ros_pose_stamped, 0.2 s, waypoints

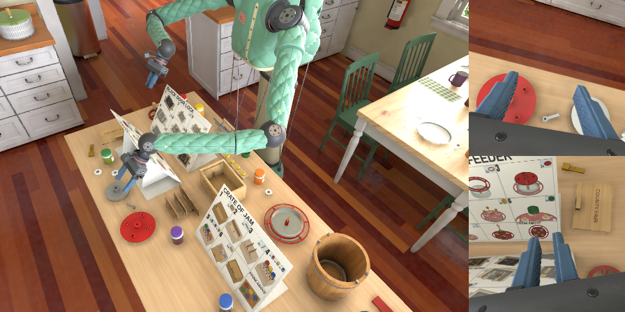R 686 -99 1111, 63 14 -76, 22 -98 0, 15. L 1022 369 1023, 70 4 -71, 5 -100 0, 67. Base. Camera 1124 1255 2053, -41 -55 -73, -83 56 5
right_pose: {position: {x: 0.6860, y: -0.0991, z: 1.1110}, orientation: {x: -0.932, y: -0.104, z: -0.344, w: 0.039}}
right_gripper: {position: 0.0155}
left_pose: {position: {x: 1.0218, y: 0.3693, z: 1.0229}, orientation: {x: -0.925, y: -0.026, z: -0.378, w: 0.009}}
left_gripper: {position: 0.0670}
base: {forward: 0.0000, left: 0.0000, turn_left: 0.000}

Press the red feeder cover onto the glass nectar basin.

right_pose: {position: {x: 0.6860, y: -0.0994, z: 1.1109}, orientation: {x: -0.932, y: -0.104, z: -0.344, w: 0.039}}
left_pose: {position: {x: 1.0332, y: 0.4219, z: 0.9429}, orientation: {x: -0.921, y: -0.005, z: -0.390, w: -0.006}}
left_gripper: {position: 0.0500}
